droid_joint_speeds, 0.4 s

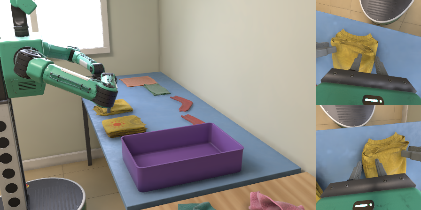R joints 68 33 -88 113 73 -71 -104, 469 -31 43, -3 29 -96, -6 96 29, 41. L joints 66 47 -87 121 72 -69 -102, 457 117 44, 2 -29 -96, -7 95 -29, 41. Torso joints 638. Base. Camera 166 -1900 740, 30 89 -34, 95 -32 -2

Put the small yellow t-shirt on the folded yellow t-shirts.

[-0.06, -0.01, -0.04, -0.06, -0.06, 0.06, -0.04, 0.63, -0.07, -0.01, -0.04, -0.06, -0.07, 0.07, -0.04, 0.63, 0.000, 0.000, 0.000, 0.000]
